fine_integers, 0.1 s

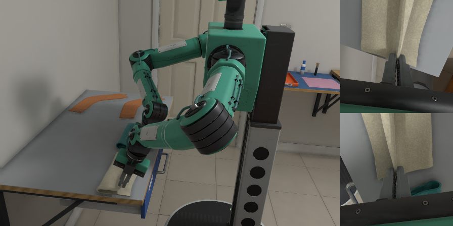R 394 178 842, 37 0 -93, 93 0 37, 4. L 398 390 843, 36 -1 -93, -93 1 -36, 4. Base. Camera 155 1264 1523, 9 -91 -41, -99 -12 4
39381,17817,84224,20199,20146,3833,402,39812,39015,84347,-20120,20408,-3834,409,0,0,0

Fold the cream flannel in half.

38611,17781,82628,20174,20076,3927,0,38952,39026,82733,-20041,20339,-3904,0,-7,10,0
